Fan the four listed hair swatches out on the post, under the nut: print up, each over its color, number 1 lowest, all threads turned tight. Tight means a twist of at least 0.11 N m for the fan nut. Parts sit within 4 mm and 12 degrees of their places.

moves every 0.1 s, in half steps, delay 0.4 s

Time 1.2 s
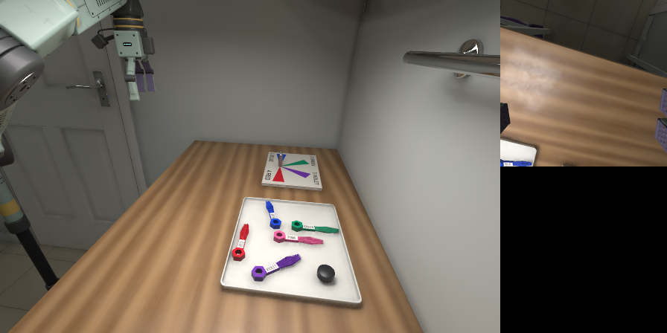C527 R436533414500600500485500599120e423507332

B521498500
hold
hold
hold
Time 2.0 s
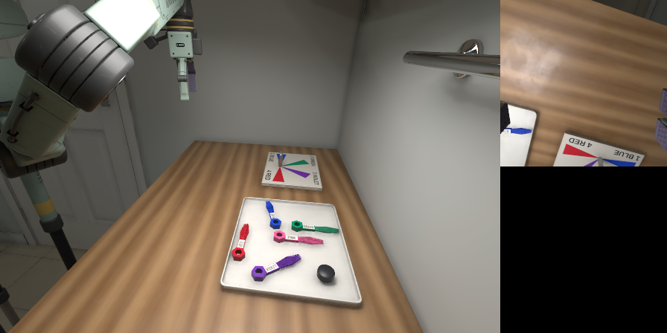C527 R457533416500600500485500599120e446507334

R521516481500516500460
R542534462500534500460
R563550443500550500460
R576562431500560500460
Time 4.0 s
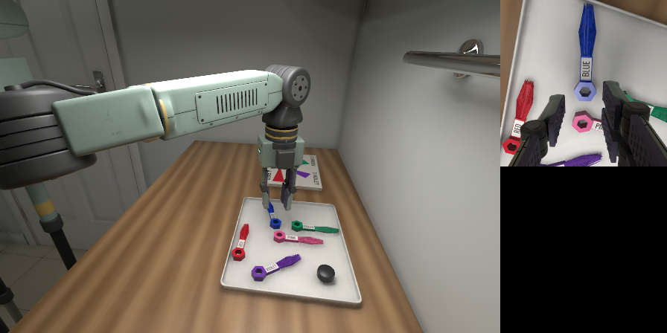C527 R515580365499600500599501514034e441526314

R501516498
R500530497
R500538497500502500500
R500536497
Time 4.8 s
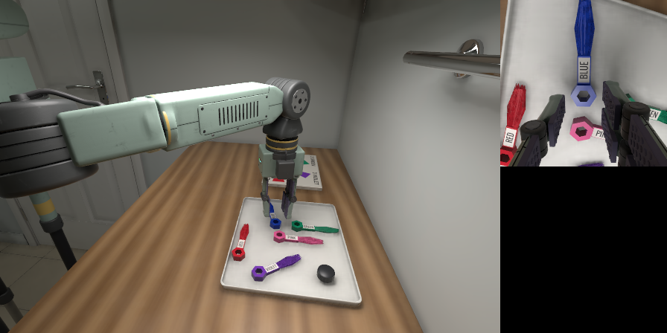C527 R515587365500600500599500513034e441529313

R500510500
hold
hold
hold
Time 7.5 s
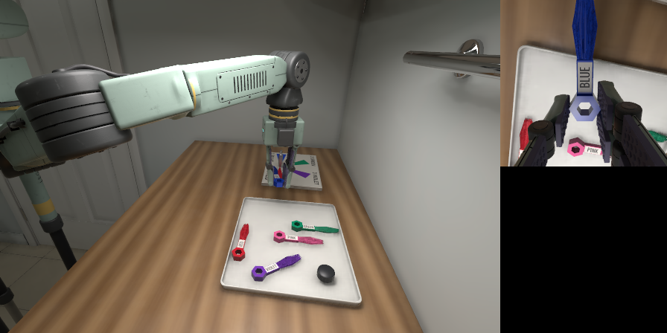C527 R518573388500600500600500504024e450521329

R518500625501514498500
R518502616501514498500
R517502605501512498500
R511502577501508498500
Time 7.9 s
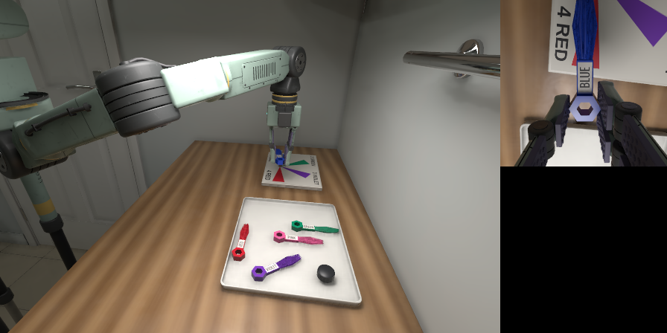C527 R522572415500600500600500493024e460521350

R507502545
R504500517501502498500
hold
hold
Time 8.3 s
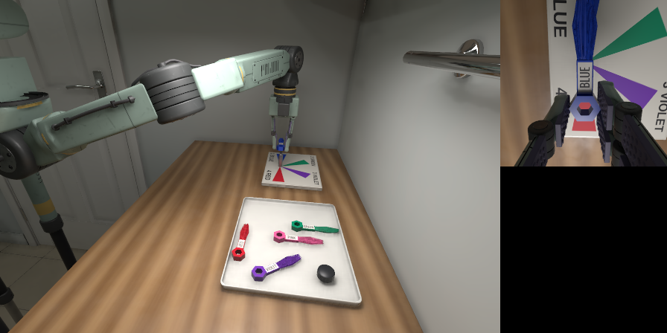C527 R525572437500600500599500485024e464523371

hold
R503508500
R504516498
R504522498499502502500
R501522498
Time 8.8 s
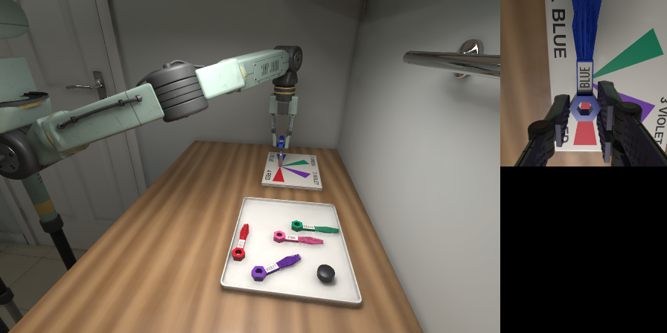C527 R525572439500600500599500484024e464524373

R500522500
R500524500
R500526500
R500530500
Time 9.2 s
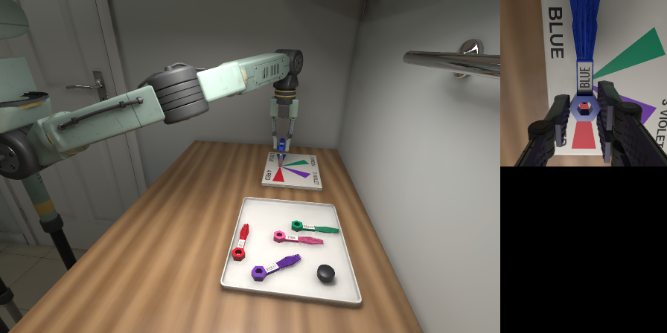C527 R526576438500600500599500483024e465526373

R500534500
R500536500
R500534500
R500530500
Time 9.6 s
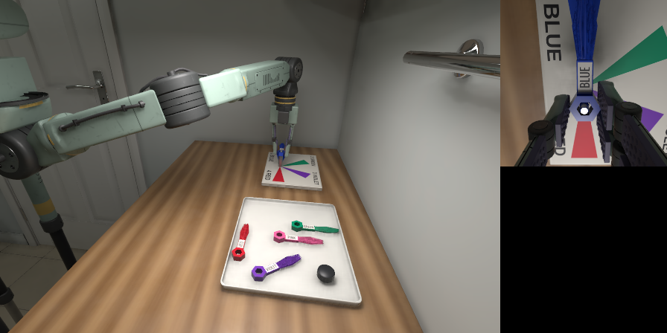C527 R526581439500600500599500483024e466528372

R500520500
R500512500
hold
R500502500
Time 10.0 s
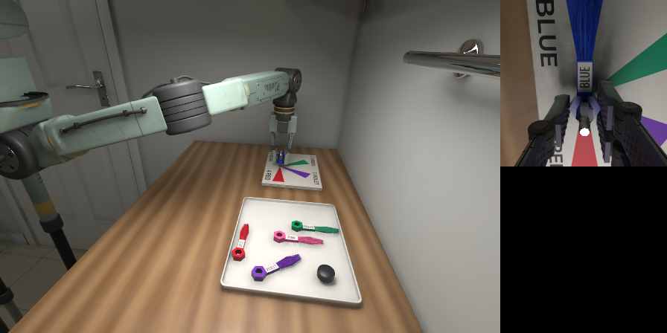C527 R526588439500600500599500483024e467531371

hold
hold
R500502500500500500510
R500502500500500500509
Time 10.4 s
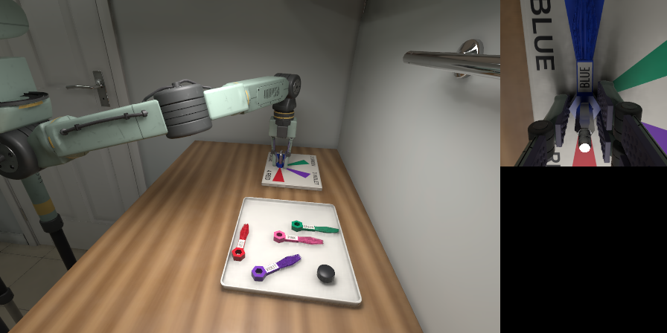C527 R526590439500600500599500483024e467532370

hold
hold
hold
hold
R500484500
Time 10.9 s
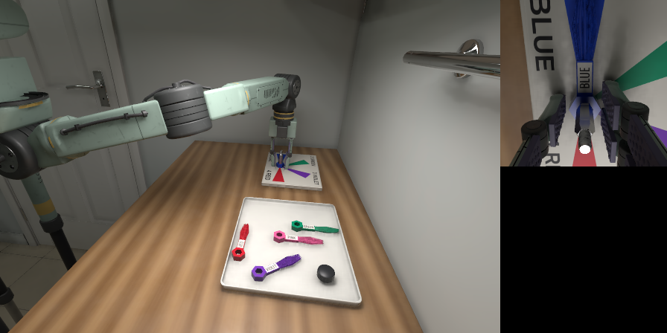C527 R526591439500600500599500483034e467532370

R500466500
R500440500
R500426497
R501432483500510500500
R499452463500522500500
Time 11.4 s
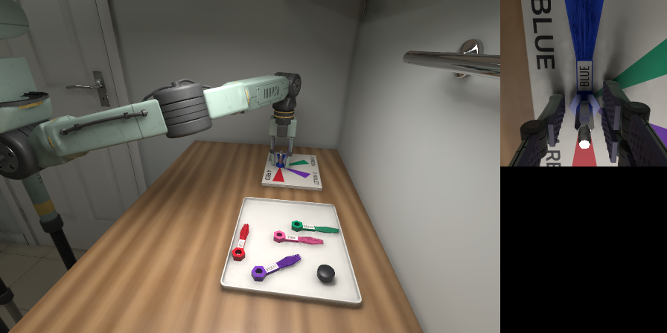C527 R526587439500600500599500483034e467530371

R500478428500542500500
R503494396500560500500
R503508378500572500500
R501514371500576500500e470482405
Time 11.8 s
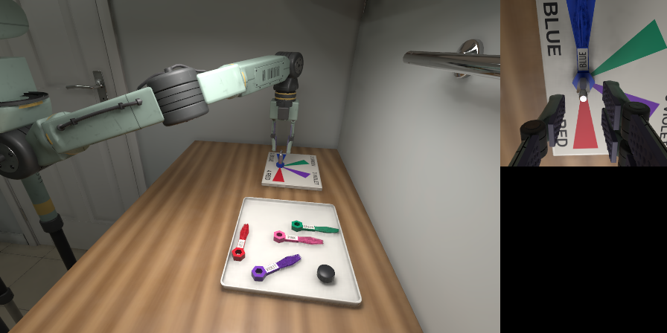C527 R526574435500600500597500476034e465524369

R501522368499578502500e467494408
R502528366500578503500e469516409
R502534369502576501500e468520413
R502536366500578500500
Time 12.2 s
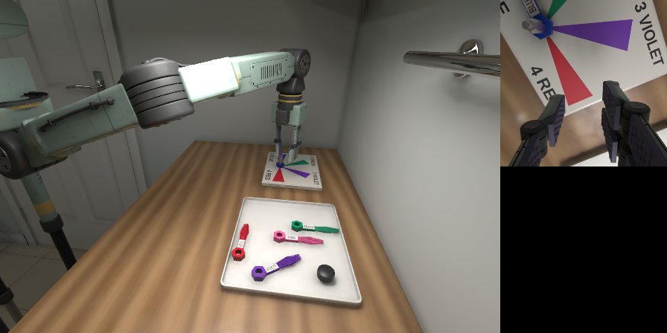C527 R527575410501600500574499432034e460520350

R500530378499572502500
R501528386499568502500
R503522419500548500500
R502512454500528500500
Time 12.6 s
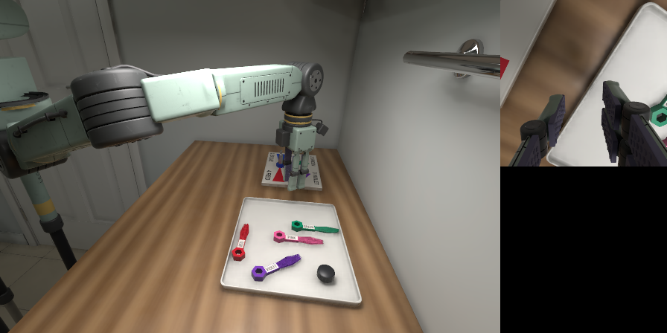C527 R527581382501600500525500403034e452523331

R500504482
hold
R500500500
hold
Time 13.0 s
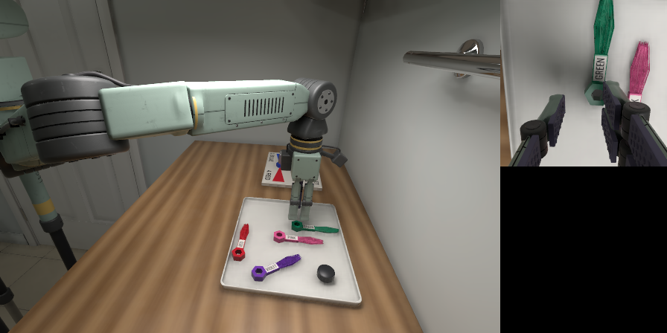C527 R527586365500600501488501401034e447524323

R500502500
R500512497500502500500
R499522494
R499528494
R500524497
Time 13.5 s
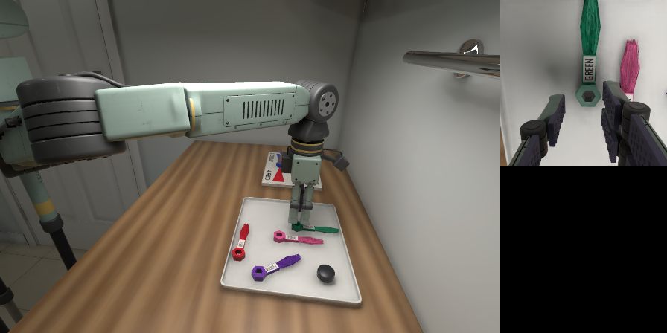C527 R527586364500600500487500401034e447524322

R500518500
R500514500
R500508500
hold
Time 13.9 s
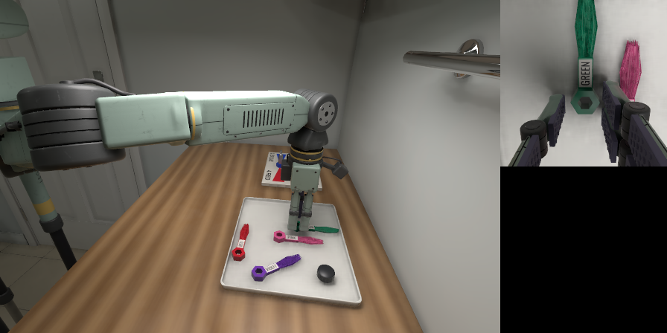C527 R527591363500600500486500401034e447526321

hold
R500500500498500499484
hold
hold
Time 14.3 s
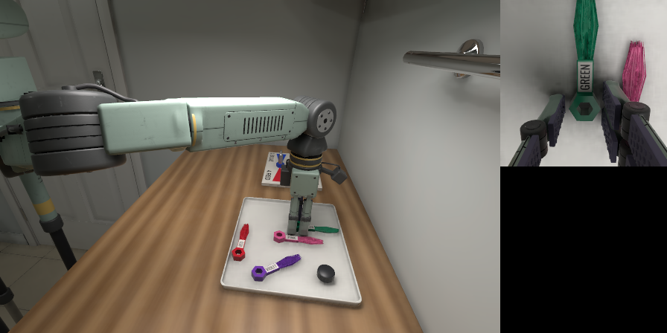C527 R527593363500600500486500401034e447527321

hold
hold
hold
hold
R500500500500500500504
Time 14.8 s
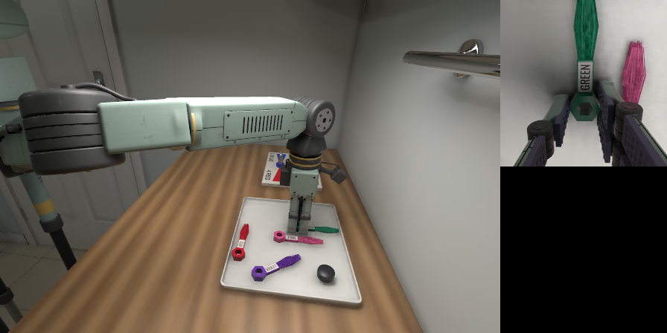C527 R527593363500600500486500401025e447526321

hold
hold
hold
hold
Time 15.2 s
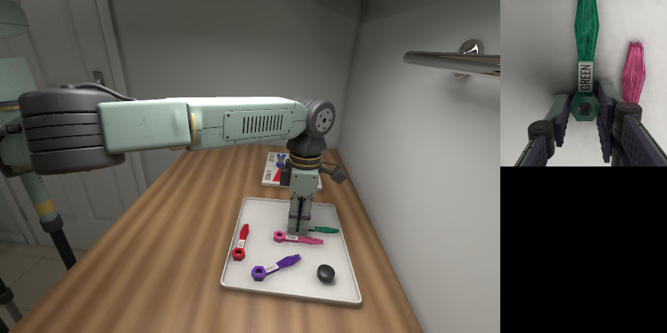C527 R527593363500600500486500401024e447526321

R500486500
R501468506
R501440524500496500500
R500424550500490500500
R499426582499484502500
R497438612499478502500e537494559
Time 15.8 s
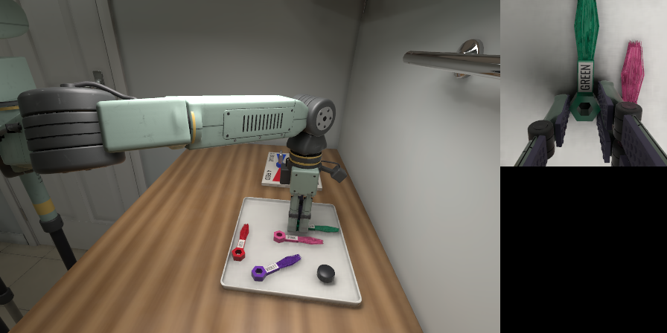C527 R527590363501600500486500401025e447525322

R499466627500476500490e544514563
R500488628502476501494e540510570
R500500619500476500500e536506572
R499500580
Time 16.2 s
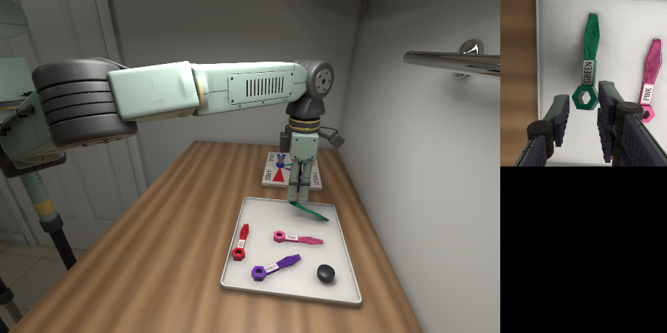C527 R527575379500600499497499400023e451520331

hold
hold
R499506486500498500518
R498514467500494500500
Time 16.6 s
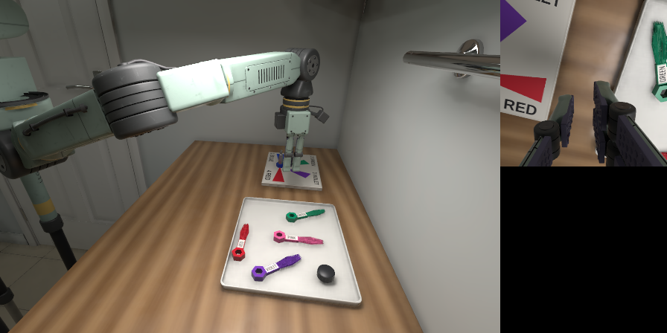C527 R527573403500600499513499401018e459522345

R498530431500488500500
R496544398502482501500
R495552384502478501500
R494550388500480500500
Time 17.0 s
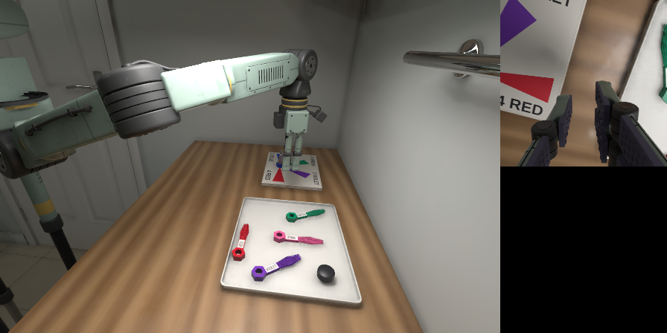C527 R527575400500600499515499401028e458522342

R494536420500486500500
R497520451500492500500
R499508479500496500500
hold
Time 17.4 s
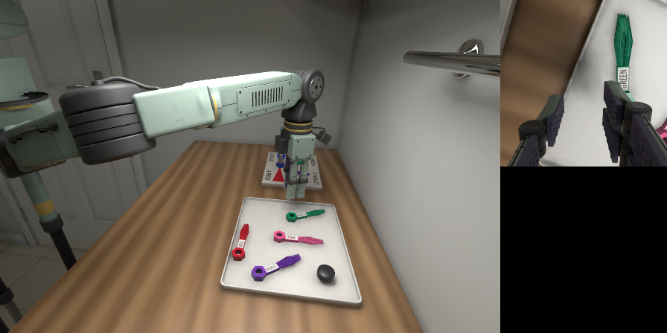C527 R526584377500600500528500404036e451528326

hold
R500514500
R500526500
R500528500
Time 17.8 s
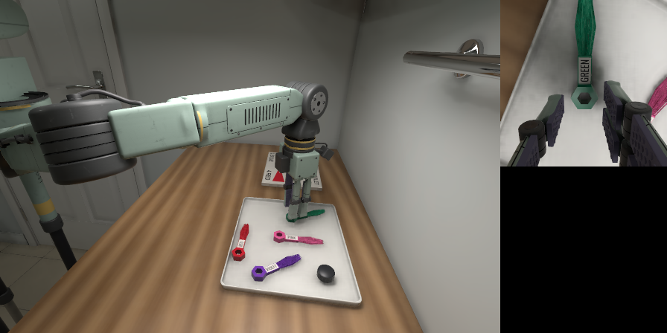C527 R525587371500600500532500405036e449529322

R500520500
R500512500
hold
hold
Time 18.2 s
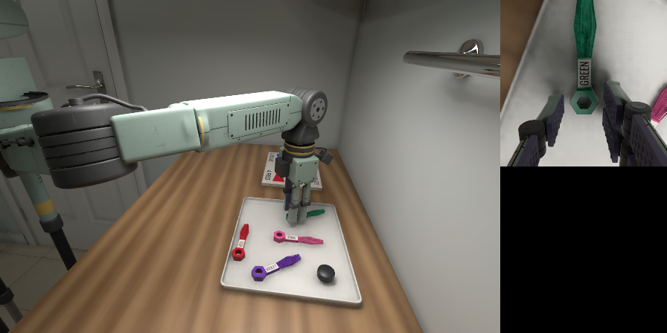C527 R525591371500600500532500405036e449531322

hold
R500500500500500500482
hold
hold
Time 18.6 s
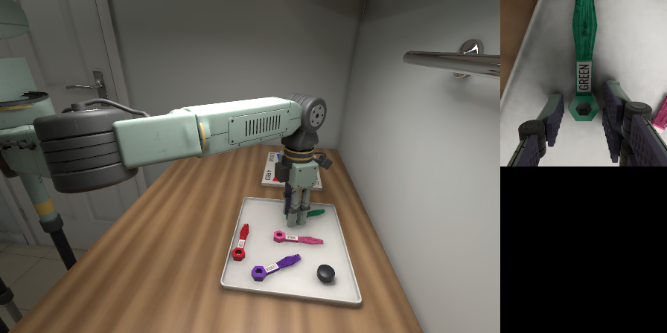C527 R525593371500600500532500405036e449532322

hold
hold
hold
hold
R500500500500500500504
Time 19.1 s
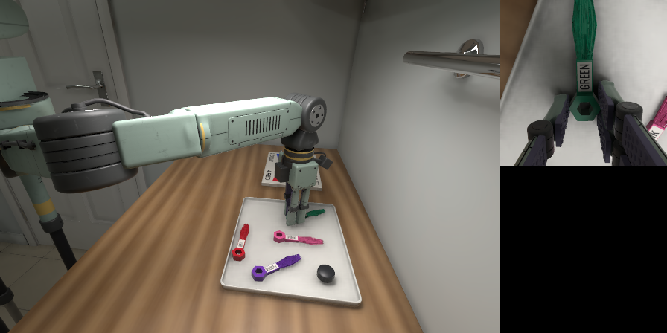C527 R525593371500600500532500405025e449532322

hold
hold
hold
hold
